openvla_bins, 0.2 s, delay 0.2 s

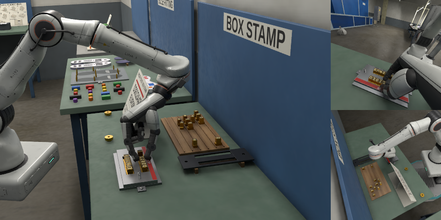R -72 136 1127, 7 100 -4, -98 7 -19, 4, tips 21 49 176, 22 85 178, 9 63 95, -14 59 84, -31 58 76. Base. Camera 563, -4 -94 -35

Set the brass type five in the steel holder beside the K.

135 116 129 131 110 128 11 128 129 128 128 128 128 127 128 136 128 126 135 128 126 134 128 128 128
